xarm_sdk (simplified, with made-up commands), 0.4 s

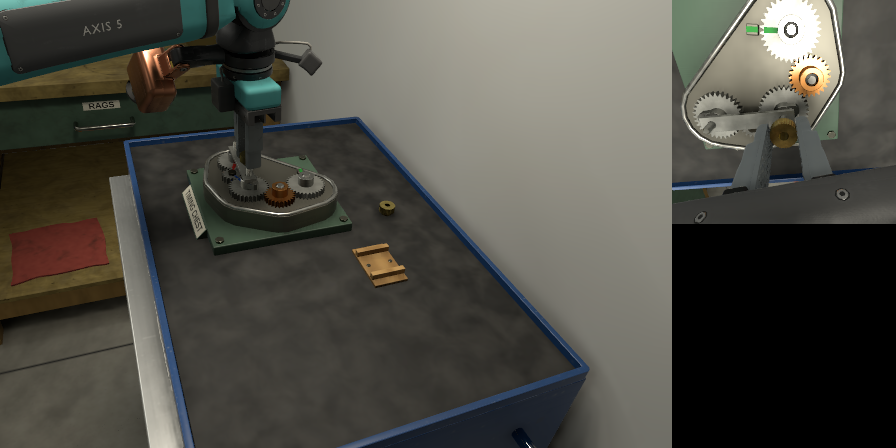R 608 84 1070, 0 0 -100, -12 -99 0, 24. Camera 271 -518 1467, 52 61 -60, 80 -60 8
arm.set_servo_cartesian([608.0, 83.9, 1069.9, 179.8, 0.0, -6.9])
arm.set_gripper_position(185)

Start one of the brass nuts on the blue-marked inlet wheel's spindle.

arm.set_servo_cartesian([608.8, 84.1, 1060.8, 179.8, 0.0, -6.9])
arm.set_gripper_position(0)
